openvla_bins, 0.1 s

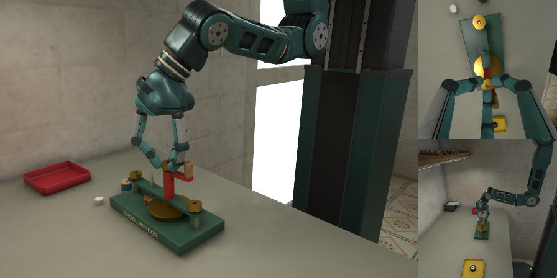R -74 39 562, 0 95 31, 99 -3 11, 18, tips 0 -17 151, 15 9 151, -15 9 151. Base. Camera 340, 0 -95 -31

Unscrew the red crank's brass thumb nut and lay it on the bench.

128 127 128 128 130 128 8 128 121 131 136 133 134 120 132 133 128 128 128
